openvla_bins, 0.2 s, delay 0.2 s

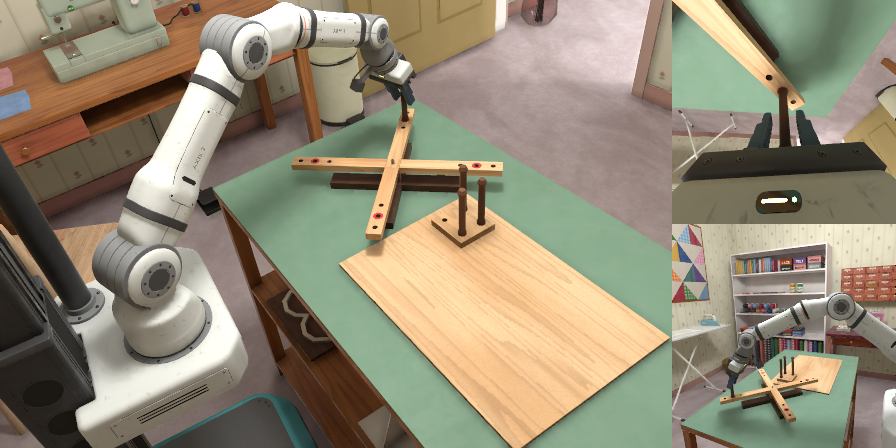R 162 -306 1454, 42 45 79, -70 -40 59, 34. Base. Camera 873, -14 -74 -65

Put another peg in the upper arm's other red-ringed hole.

122 124 111 128 128 128 78 128 128 128
